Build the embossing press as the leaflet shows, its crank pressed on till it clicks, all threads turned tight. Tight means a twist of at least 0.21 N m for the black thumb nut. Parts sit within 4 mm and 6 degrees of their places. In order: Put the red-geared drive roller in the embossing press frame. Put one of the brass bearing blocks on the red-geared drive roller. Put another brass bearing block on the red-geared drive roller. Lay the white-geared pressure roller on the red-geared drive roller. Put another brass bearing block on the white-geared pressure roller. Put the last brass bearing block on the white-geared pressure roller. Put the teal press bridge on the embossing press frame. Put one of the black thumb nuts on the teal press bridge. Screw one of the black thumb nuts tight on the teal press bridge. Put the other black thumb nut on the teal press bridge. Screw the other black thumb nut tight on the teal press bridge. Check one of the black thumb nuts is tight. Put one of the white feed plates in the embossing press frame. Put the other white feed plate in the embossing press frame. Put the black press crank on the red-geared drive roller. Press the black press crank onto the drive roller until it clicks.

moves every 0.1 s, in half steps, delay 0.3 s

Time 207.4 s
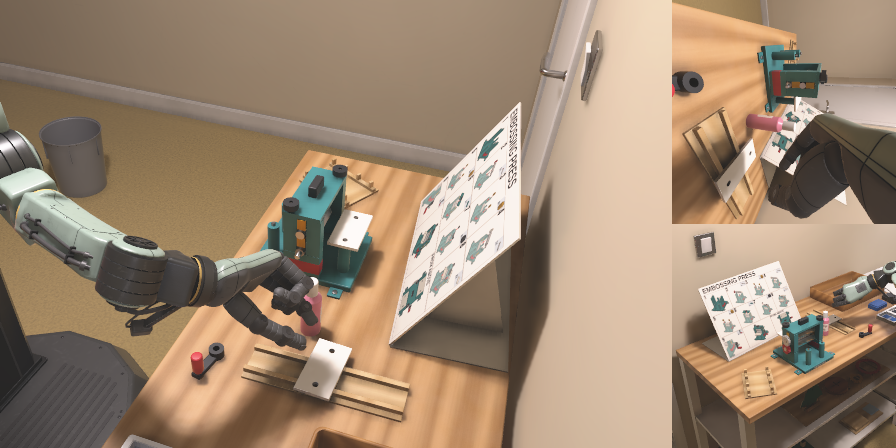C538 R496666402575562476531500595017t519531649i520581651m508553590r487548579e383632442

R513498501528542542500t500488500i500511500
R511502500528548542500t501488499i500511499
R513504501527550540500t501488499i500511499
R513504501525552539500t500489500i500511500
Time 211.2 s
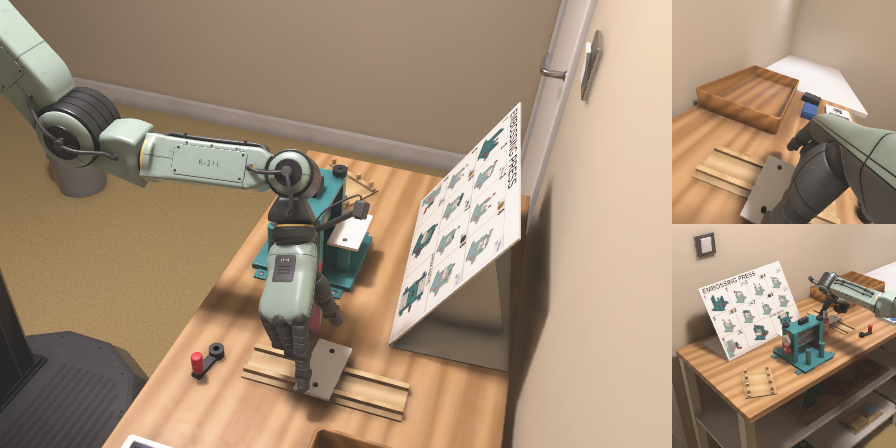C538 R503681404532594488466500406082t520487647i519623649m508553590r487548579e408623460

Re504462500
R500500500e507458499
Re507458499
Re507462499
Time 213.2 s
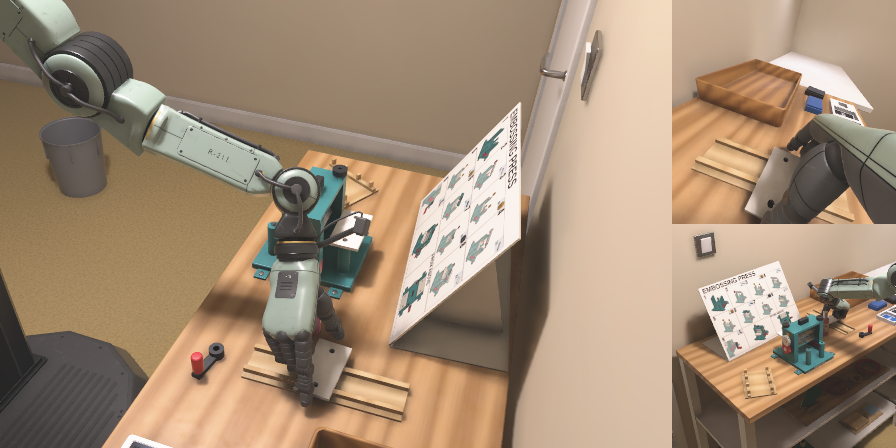C538 R504688404532594489466500406082t520487647i519623649m508553590r487548579e416600458

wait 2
Rt500503501i500496501
Rt500505501i500494501
hold
Rt500504501
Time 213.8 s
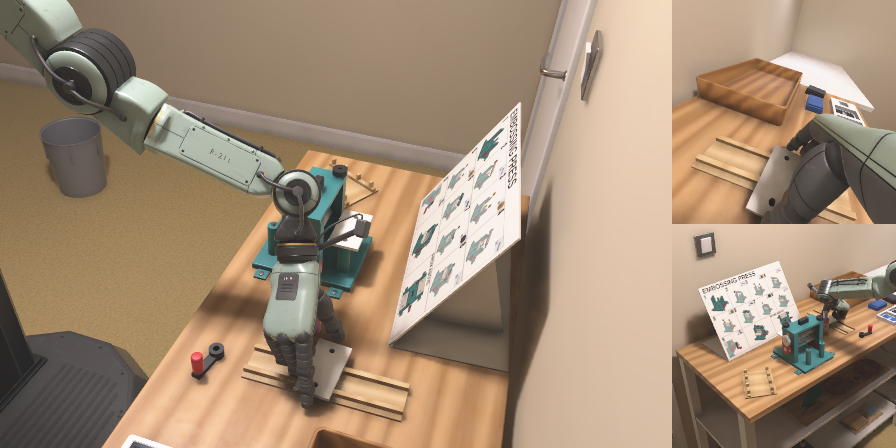C538 R505689404533594489466500406081t520487647i519622649m508553590r487548579e417599458

Rt500504501i500506499
Rt500508502i500502500m500500498r500500498
Rt500511503i500497501m500500496r500500496
Ri500493502
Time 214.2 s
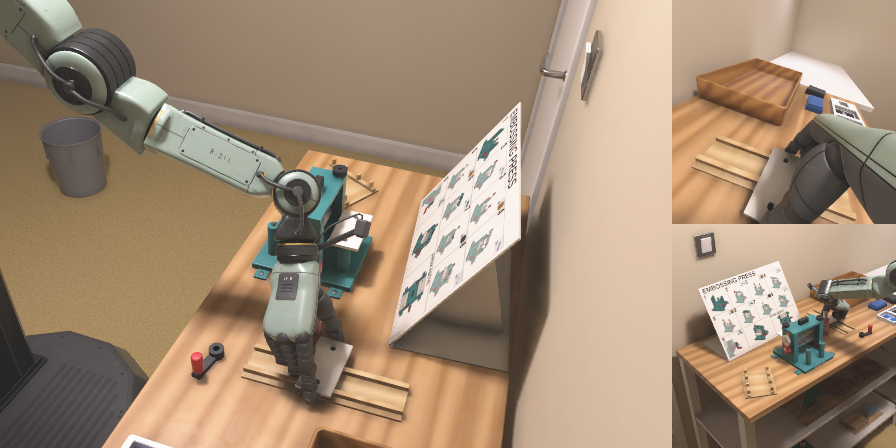C538 R505689404532594489466500406073t520490648i520613652m508553590r487548579e417599458

Rt500506501i500491502m500500496r500500496
R498498499m500500496r500500497
R500490500m500500496r500500497
R500480500t500507501i500494501m500500496r500501497
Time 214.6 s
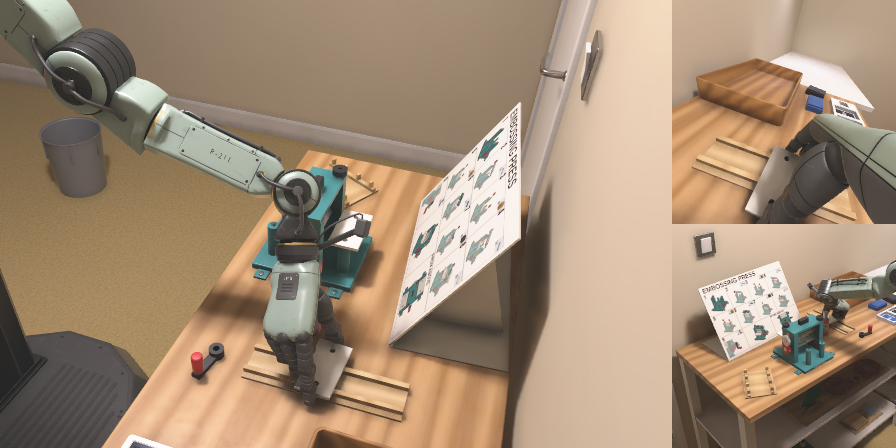C538 R505689404533594489466501406070t520495650i520616651m508553586r487548576e417599458

R497468501499502497500t500508502m500500496r500501497
R493456501498502495500
R491448501499502493500t500510502i500497501m500500497r500501497
R488446502498502488500
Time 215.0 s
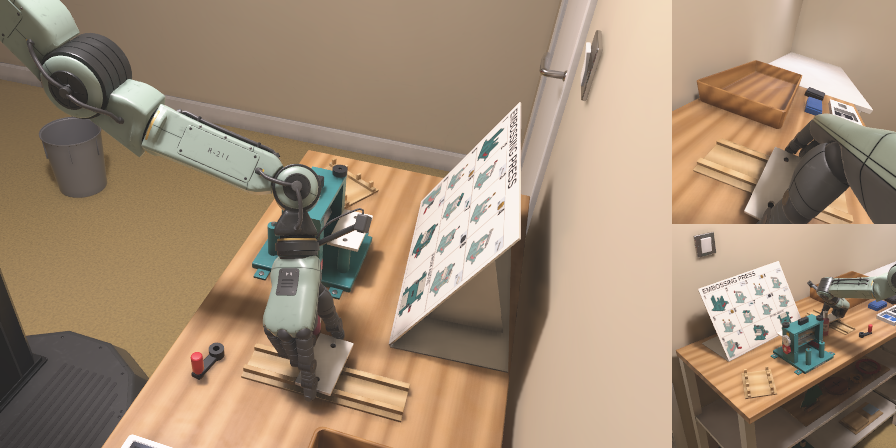C538 R504686404533594488466500406071t520493649i520613652m508553581r487549572e415601458

R483446504498502484500m500501498r500501498
R480446507499504482500t500507501i500493501m500501498r500502499
R480444507499504482500
R476446516498502480500
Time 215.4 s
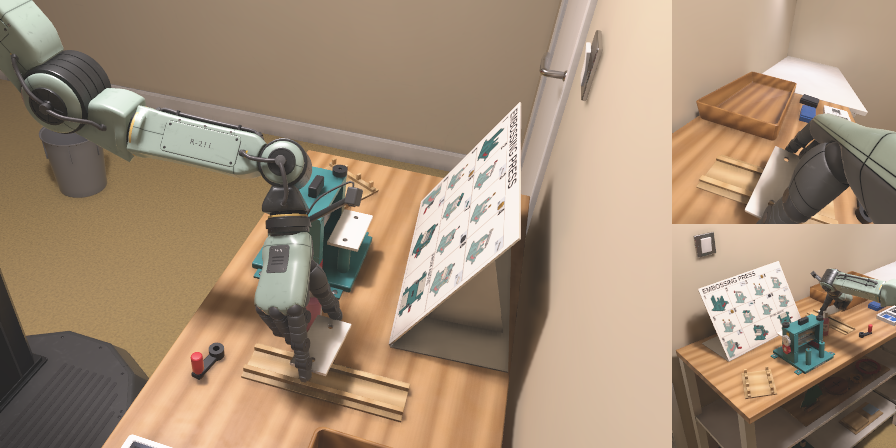C538 R503674404539591487464502407070t520495650i519616651m508553577r487550568e406608460

R468452530498498473500
R463456541499496471500t500508501i500492501
R454460561501494472500
R444468585502490470500
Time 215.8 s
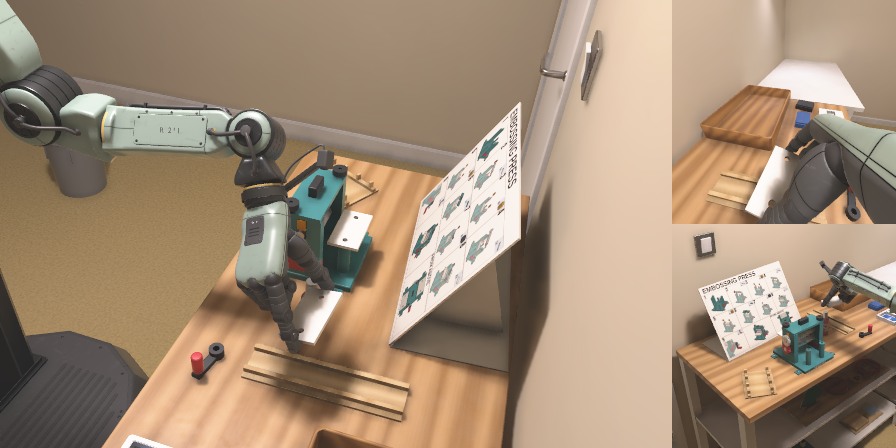C538 R498662407552584485463507407070t520495649i519615651m508554576r487552568e394616463

R439478602502488475500
R439482609503490482500
R442486615505492489500
R448492617503496497500
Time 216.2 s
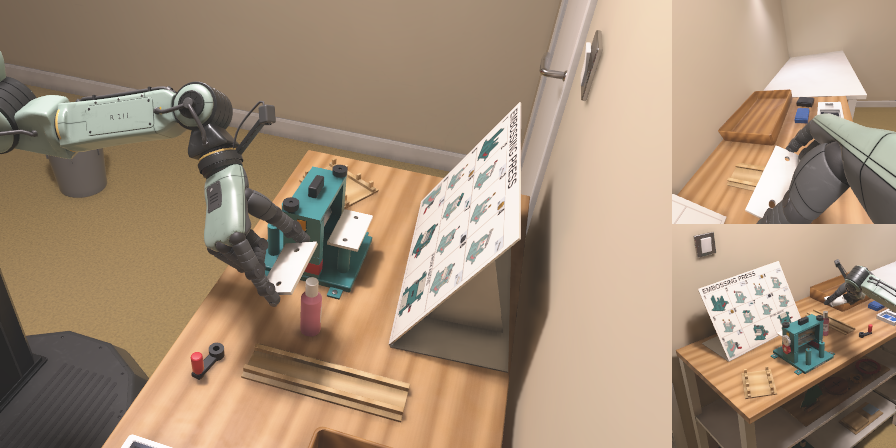C538 R488653423570571490471515405070t519495649i519614651m508554576r487552568e373624470

R460502620501498507500
R477512621499500517500
R496522616498500525500
R515534608496500535500
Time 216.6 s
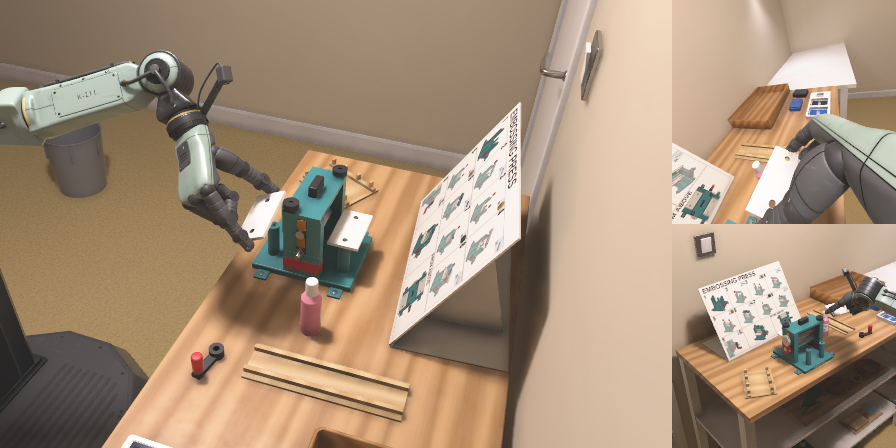C538 R475650448574567494476518405070t519495649i519614651m508554576r487552568e355627474

R524544591497500542500
R529546569497500547500
R529544545499500543500
R528542525500498530500
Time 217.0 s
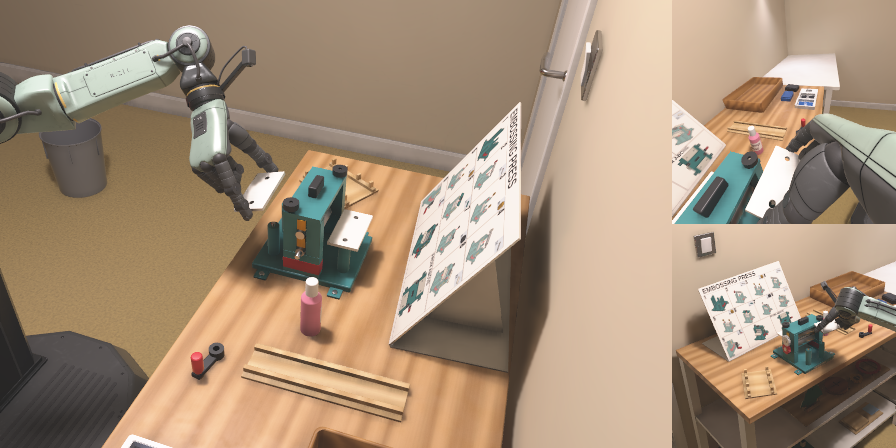C538 R474656472559581491472510405070t519495649i519614651m508554576r487552568e364626479

R525536508501498518500
R518526499
R512516497501500503500
R507510499
